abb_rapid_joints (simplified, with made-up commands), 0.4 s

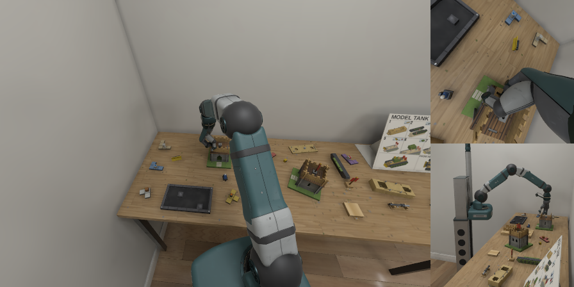R joints -4 43 80 56 -56, 612 15 907, -28 -52 -81, 42 69 -59, 0, tips 48 37 102, 20 35 106, 6 43 74. Torso joints 598. Base. Camera 19 154 1552, 68 -17 -71, -24 -97 0
MoveAbsJ [-3.6,43.1,79.8,55.5,-56.2], v10, fine, tool0;
g_MoveTo 0.0;
Set_thumb [48.0,37.1,102.2];
Set_index [19.6,34.9,105.7];
Set_middle [6.3,43.3,74.0];
Set_torso [598.0];
Set_base [0.0,0.0,0.0];

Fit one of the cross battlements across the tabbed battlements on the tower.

MoveAbsJ [-3.3,40.6,79.0,58.9,-55.5], v80, fine, tool0;
g_MoveTo 0.1;
Set_thumb [48.6,37.6,102.1];
Set_index [19.7,35.0,105.9];
Set_middle [6.2,43.3,73.9];
